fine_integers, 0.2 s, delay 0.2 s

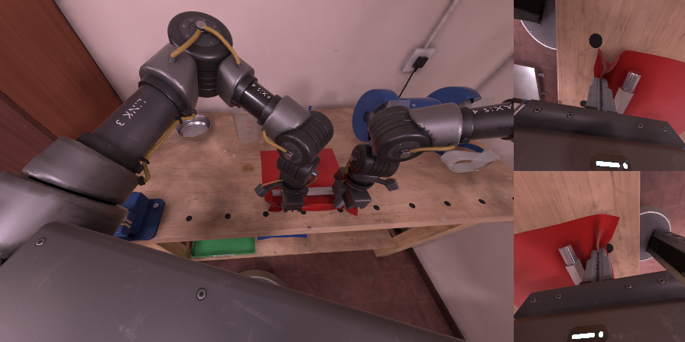R 428 -173 893, -1 0 -100, -95 -30 1, 2. L 379 -11 894, 1 0 -100, 96 30 1, 2. Base. Camera 121 18 1393, 59 15 -79, 24 -97 0
42828,-17340,89340,25290,-18580,-65,211,37943,-1089,89356,18624,25262,76,205,0,0,0

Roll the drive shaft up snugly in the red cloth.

43027,-17245,89674,25342,-18619,24,90,38067,-928,89741,18600,25294,111,0,2,1,-1
